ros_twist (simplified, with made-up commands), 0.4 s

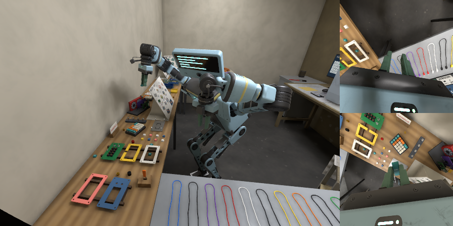R 585 -74 353, 20 3 -98, 16 -99 1, 16. L 433 383 252, -1 0 -100, -34 94 1, 26. Base. Camera 843 887 645, -37 -81 -46, -91 42 -1

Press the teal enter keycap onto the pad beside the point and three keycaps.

right_twist: {linear: {x: 0.000, y: 0.000, z: 0.000}, angular: {x: 0.00, y: 0.00, z: 0.00}}
right_gripper: {position: 0.000}
left_twist: {linear: {x: 0.000, y: 0.000, z: 0.000}, angular: {x: 0.00, y: 0.00, z: 0.00}}
left_gripper: {position: 0.026}
cmd_vel: {linear: {x: -0.149, y: -0.138}, angular: {z: -0.077}}
